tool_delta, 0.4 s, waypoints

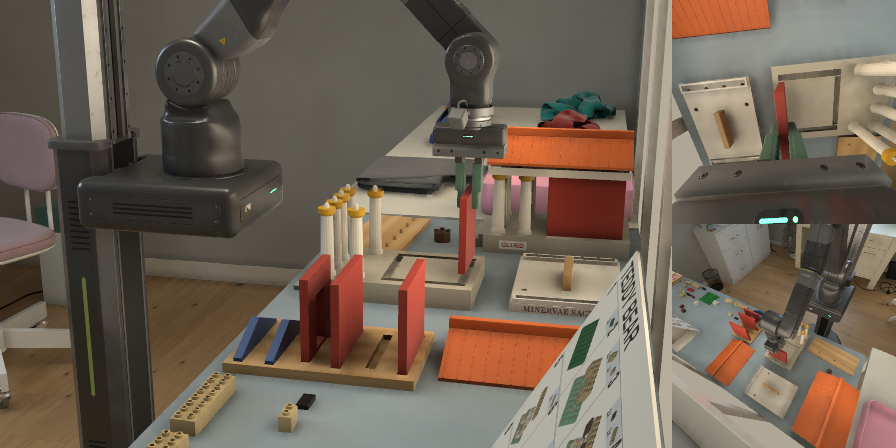R 207 367 1467, 0 100 0, -96 0 27, 11. Base. Camera 521, 0 27 96, 100 1 0

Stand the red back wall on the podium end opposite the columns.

R501500503500500500489 B500500500
